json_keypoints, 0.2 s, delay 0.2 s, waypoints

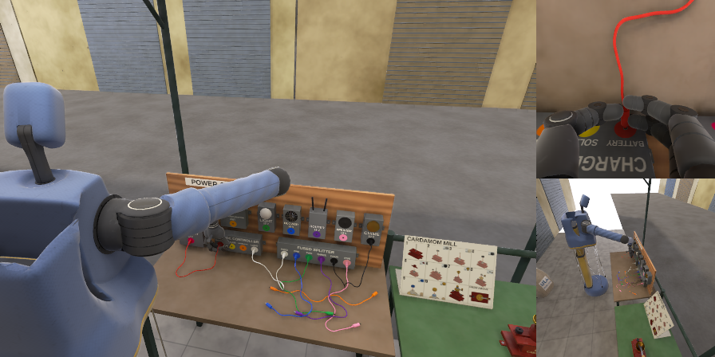R 763 -202 53, 15 -2 -99, 15 99 0, 2, tips 0 -15 159, 15 5 161, -15 14 161. Base. Camera -593 -644 1197, 88 11 -46, 11 -99 -1
{"arm": {"points": [745.2, -199.0, 171.7, 761.2, -212.7, 53.1, 764.7, -190.7, 53.1], "thumb": [0.0, -15.0, 159.1], "index": [15.2, 5.2, 161.0], "middle": [-15.2, 14.5, 160.8]}, "base": [0.0, 0.0, 0.000]}

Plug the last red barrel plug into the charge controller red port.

{"arm": {"points": [755.8, -199.6, 171.8, 772.1, -212.3, 53.1, 775.2, -192.5, 53.1], "thumb": [0.0, -8.0, 154.3], "index": [15.2, -0.9, 157.6], "middle": [-15.2, 7.7, 157.0]}}
